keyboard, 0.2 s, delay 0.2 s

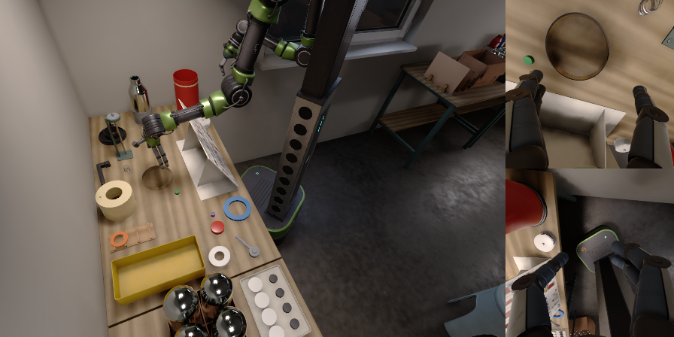R -43 777 1410, 0 100 0, 83 0 55, 63, tips 0 -41 146, 12 39 147, -12 40 147. L -342 921 866, 3 100 2, -64 1 77, 126, tips 0 75 145, 12 -74 147, -12 -74 147. Base. Camera 1041, 8 74 67, 99 -11 0

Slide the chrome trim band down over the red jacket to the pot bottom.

R> thumb 0 -4 0 index 0 2 0 middle 0 2 0 L> d1 f14 s7 q1
